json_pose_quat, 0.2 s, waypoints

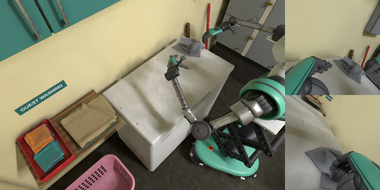R 617 -236 908, 13 24 -96, 48 83 28, 49, tips 15 15 124, 21 79 125, 4 79 125, -13 80 121, -28 81 109. L 529 192 1047, -9 -82 -57, -99 14 -5, 96, tips 15 12 123, 21 -106 124, 4 -106 125, -12 -106 122, -28 -104 102. Base. Camera 29 894 1906, 45 -34 -83, -64 -77 -4
{"right": {"position": [0.617, -0.236, 0.908], "rotation": [0.033, 0.253, 0.957, 0.136], "gripper": 0.049, "thumb": [0.015, 0.015, 0.124], "index": [0.021, 0.079, 0.125], "middle": [0.004, 0.079, 0.125], "ring": [-0.013, 0.080, 0.121], "little": [-0.028, 0.081, 0.109]}, "left": {"position": [0.529, 0.192, 1.047], "rotation": [0.339, 0.571, -0.676, 0.320], "gripper": 0.096, "thumb": [0.015, 0.012, 0.123], "index": [0.021, -0.106, 0.124], "middle": [0.004, -0.106, 0.125], "ring": [-0.012, -0.106, 0.122], "little": [-0.028, -0.104, 0.102]}, "base": [0.000, 0.000, 0.000]}

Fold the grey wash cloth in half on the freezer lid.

{"right": {"position": [0.623, -0.242, 0.898], "rotation": [0.036, 0.248, 0.957, 0.148], "index": [0.021, 0.078, 0.125], "ring": [-0.013, 0.080, 0.122], "little": [-0.028, 0.082, 0.109]}, "left": {"thumb": [0.016, 0.012, 0.123], "middle": [0.004, -0.107, 0.125], "ring": [-0.013, -0.106, 0.122], "little": [-0.028, -0.104, 0.103]}}
